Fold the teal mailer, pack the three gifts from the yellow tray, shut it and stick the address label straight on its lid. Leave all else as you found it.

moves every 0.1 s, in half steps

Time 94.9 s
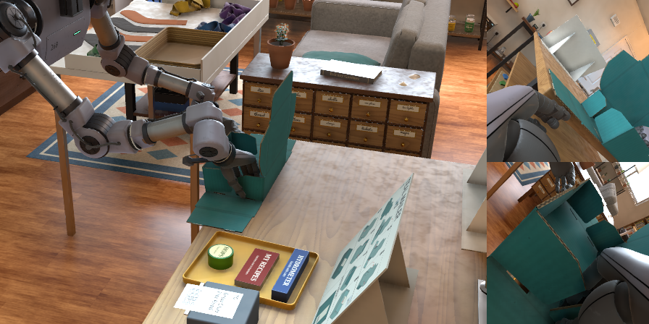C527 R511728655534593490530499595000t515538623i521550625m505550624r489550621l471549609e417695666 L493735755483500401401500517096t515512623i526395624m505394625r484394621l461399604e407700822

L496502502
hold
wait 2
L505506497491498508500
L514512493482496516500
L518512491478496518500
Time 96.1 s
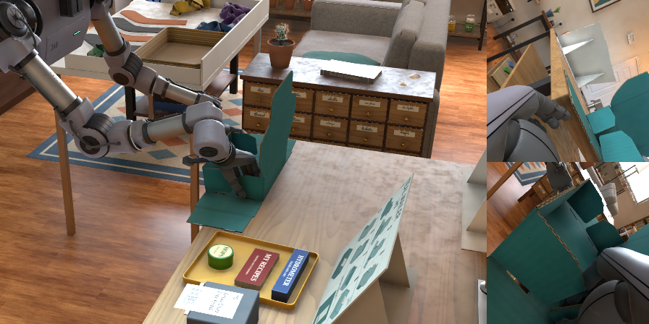C527 R511728655534593490530499595000t515538623i521550625m505550624r489550621l471549609e417695666 L502737752489478403402486514096t515512623i526395624m505394625r484394621l461399604e415704811

L514498496
hold
L497502500
hold
L497498500t500498500i500502500m500502500r500502500l500502501
L498486499506494502500t500495501i500505501m500506500r501506500l501504502
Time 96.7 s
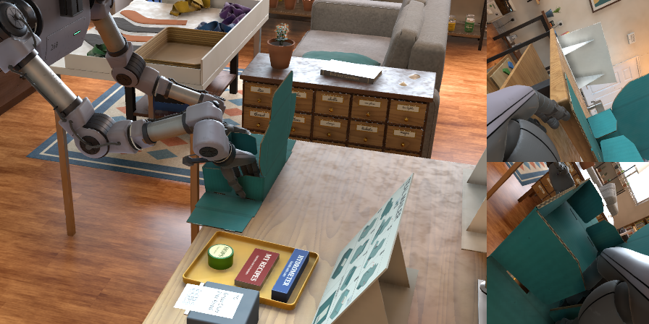C527 R511728655534593490530499595000t515538623i521550625m505550624r489550621l471549609e417695666 L505736751489479403402486514096t515512623i526395625m505394625r484394622l461400604e417704811

L500472497510490503500t500492501i499508501m500509500r501509500l501507503
L501462496510490500500t500491501i499509500m500511500r501510500l502507503
L502456494508492499500t500489500i499510500m500511500r501511500l502507503
L500452490508492496500t500489500i499511500m500511500r501511500l502507501
L499448486509492495500t500489500i499511500m500511500r501511500l502508500
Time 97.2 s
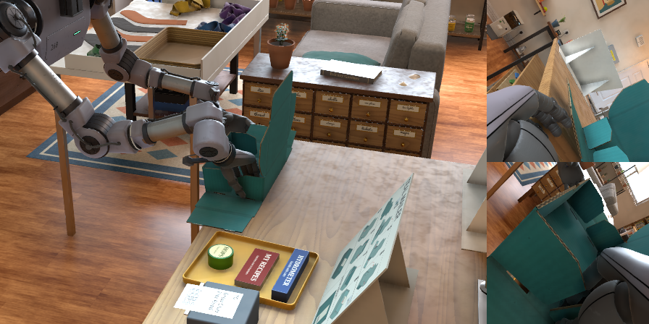C527 R511728655534593490530499595000t515538623i521550625m505550624r489550621l471549609e417695666 L506726749497488401401485505073t515497624i525408625m505409625r485409622l463412610e409702818

L500452484514500486500t500489500i499512500m500511500r501511500l502510500
L506456484520510475500t500489500i499512500m500511500r501511500l502509500
L508460481523516472500t500489500i499512500m500511500r501511500l502510500
L506462477521516471500t500490500i499512500m500510500r501510500l501505500
L506466474520516470500t500492500i500505500m500505500r500505500l501504500
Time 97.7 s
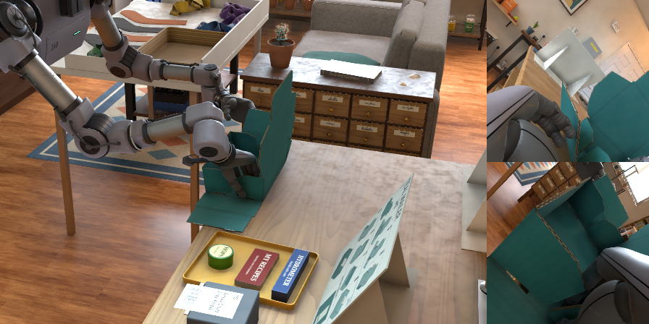C527 R511728655534593490530499595000t515538623i521550625m505550624r489550621l471549609e417695666 L507715745489507401401505512041t515481624i523425625m505426625r487426622l467427609e412700820

L507470472519516467500t500497500i500505500m500504500r500504500
L508474471521516465500t500501500i500501500m500500501
L511478468520516462500t500496499i500504500m500502500r500501500l500501500
L511480465517518460500t501487497i499507499m500504499
L509482464517518460500t501483496i499508498m500506498
